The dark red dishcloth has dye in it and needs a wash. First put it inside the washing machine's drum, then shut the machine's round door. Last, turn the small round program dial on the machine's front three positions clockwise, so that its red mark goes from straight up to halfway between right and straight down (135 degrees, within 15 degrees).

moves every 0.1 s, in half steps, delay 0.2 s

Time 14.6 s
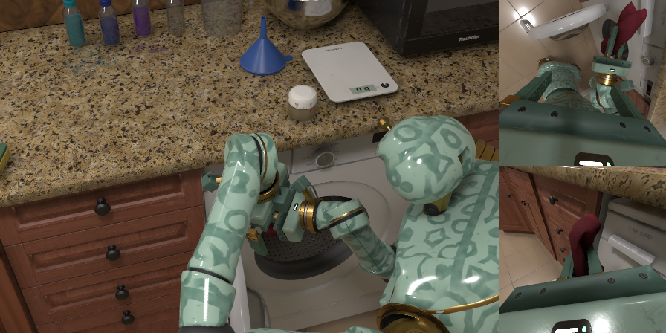C543 R500748485414529541534474590017e585791481 L511716446519595525537469588110e485694368

R511528519497504497500 L492516507499498498500
R522550537493506495500 L484530512
R532570549489510494500 L476542515499498498500
R539584554488514492500e574522531 L473552518499496498500
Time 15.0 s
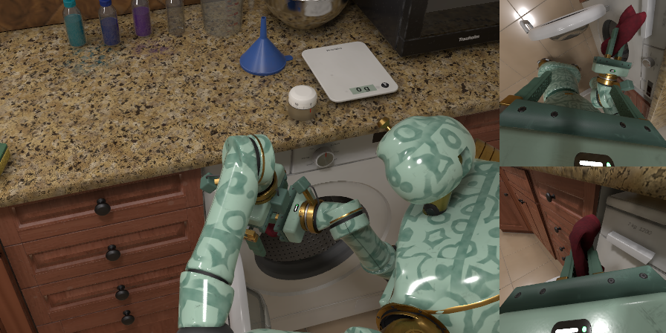C543 R502752488415531542536475590017e590793483 L510719447520595525536469588110e485696369

R541588557491516492500 L473554518499496498500
R542590554491516492500 L472554519499496498500
R542594548491516492500 L473556518
R542598545493516492500e577502528 L472558516502496499500
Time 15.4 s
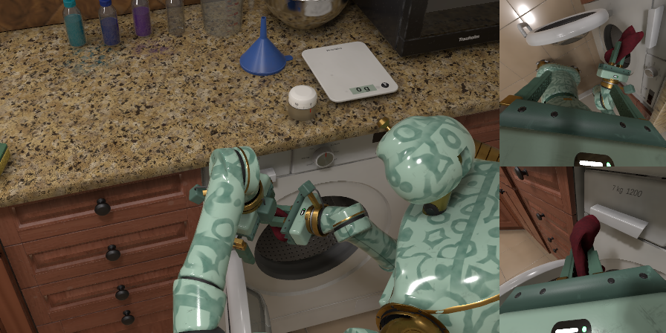C543 R510770500421539547543481588017e607797490 L504730451521595524534470589110e483702370

R541598541496516493500e570498529 L472556516502496499500
R540598537498514491500e564496521 L472556516500496500500
R539600532501514492500e556494512 L475554517500496500500
R539602527503514492500e548494506 L473556515500496500500
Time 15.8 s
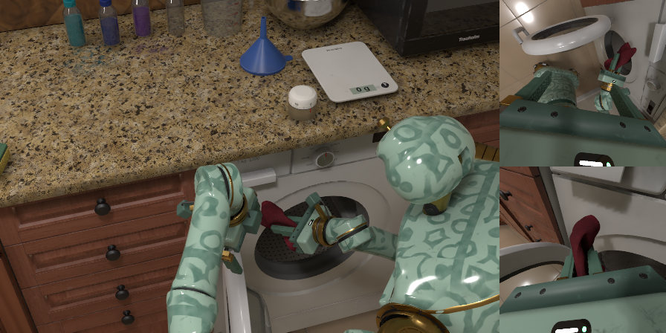C543 R517789508428545553550482584017e620797494 L498741454521595525532469590110e482707371

R538604520503514492500e538494501 L472558514502496499500
R535604512504512489500e526496493 L472558514503496500500
R532606506506512489500e514498488 L471558515501494502500
R528608505508512488500e502500485 L473560515501496502500
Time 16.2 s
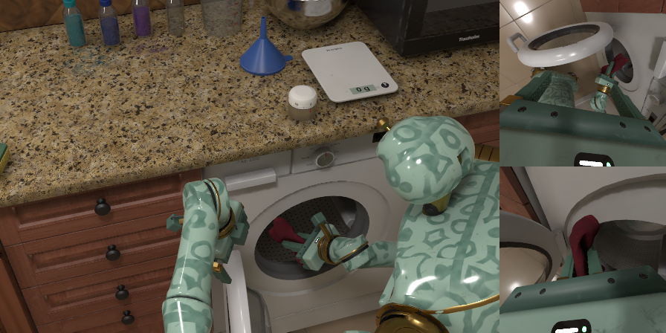C543 R526814514437549560558477579017e632796497 L491755458522594525529469591110e480715373

R525608507508510488500e493504485 L472560514503496503475
R522602526511510488500e482504492 L474558512503496503500
R518592545514512488500e472504501 L476556513503496503465
R508574570512512489500e462504517 L479548510501496502500
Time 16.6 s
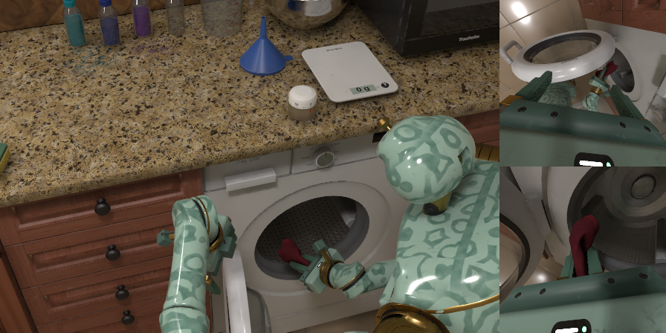C543 R532837516445550568561468573016e631796495 L485768461520594527526468591085e480722374

R501560589512512489500 L482540507501496502479
R499548602511510491500 L485534507
R499538602511510491500 L487530506503498503479
R500534603509510492500 L488530505
